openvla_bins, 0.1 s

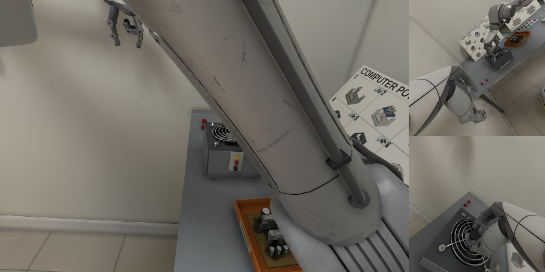R 80 -24 696, -5 83 55, -6 -56 83, 27, tips 15 30 133, 25 75 135, 7 72 134, -11 44 71. L -236 -289 794, -7 86 50, -99 -10 5, 31, tips 13 -18 134, 16 -84 136, 7 -47 80, -11 -43 71. Base. Camera 438, 7 -86 -50

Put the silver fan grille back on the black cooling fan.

128 124 126 128 128 128 155 128 127 128 129 129 129 128 129 128 128 128 128 128 128 128 128 128 128 77 128 128 128 128 128 128 128 128 128 128 128 128 128 128 128
